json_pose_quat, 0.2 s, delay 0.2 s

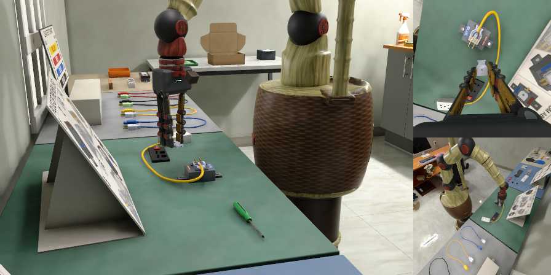R 452 366 93, 1 0 -100, 74 67 1, 29. Base. Camera 377 1470 419, -1 -96 -29, -100 1 -1
{"arm": {"position": [0.452, 0.366, 0.093], "rotation": [0.005, 0.405, 0.914, 0.001], "gripper": 0.029}, "base": [0.000, 0.000, 0.000]}

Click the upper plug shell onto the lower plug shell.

{"arm": {"position": [0.391, 0.412, 0.084], "rotation": [0.000, 0.618, 0.786, 0.001], "gripper": 0.020}}
